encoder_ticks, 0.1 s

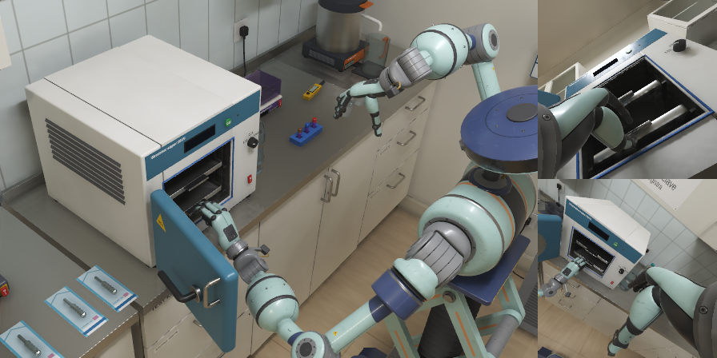R joints 148 9 -89 95 -70 92 -94, 377 71 1337, 0 0 -100, 100 0 0, 96, tips 15 -12 123, 21 106 124, 4 106 125, -13 107 122. L joints 25 46 -37 94 -91 -34 136, 682 303 1006, 97 -8 -21, -21 1 -98, 22, tips 15 -28 124, 21 -65 125, 4 -65 125, -13 -65 122. Torso joints 405. Camera -187 1220 2156, 45 -63 -63, -78 -62 6
3727,2156,1031,3125,1249,3098,976,96,15,-12,123,21,106,124,4,106,125,-13,107,122,2335,2567,1624,3114,1018,1656,3596,22,15,-28,124,21,-65,125,4,-65,125,-13,-65,122,405

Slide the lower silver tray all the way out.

3728,2155,1031,3125,1250,3099,976,96,15,-12,123,21,106,124,4,106,125,-13,107,122,2376,2543,1610,3059,992,1671,3626,14,15,-32,124,21,-60,125,4,-60,125,-13,-59,121,405
